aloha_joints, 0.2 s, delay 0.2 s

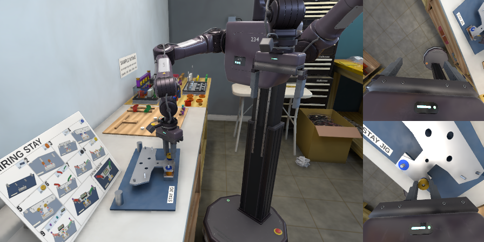R joints 81 17 -100 72 -75 -5 140, 527 -71 938, 0 0 -100, 9 -100 0, 28. L joints -25 138 34 105 -76 40 134, 460 305 1247, 0 0 -100, 0 -100 0, 110. Torso joints 849. Base. Camera 1055 595 1441, -61 -69 -39, -74 67 -2
[-0.428, 2.403, 0.585, 1.825, -1.334, 0.706, 2.337, 1.00, 1.406, 0.293, -1.747, 1.252, -1.310, -0.083, 2.447, 0.25, 0.849, 0.000, 0.000, 0.000]

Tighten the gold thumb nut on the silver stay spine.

[-0.427, 2.405, 0.586, 1.823, -1.336, 0.708, 2.336, 1.00, 1.361, 0.301, -1.672, 1.235, -1.351, -0.137, 2.803, 0.39, 0.849, 0.000, 0.000, 0.000]
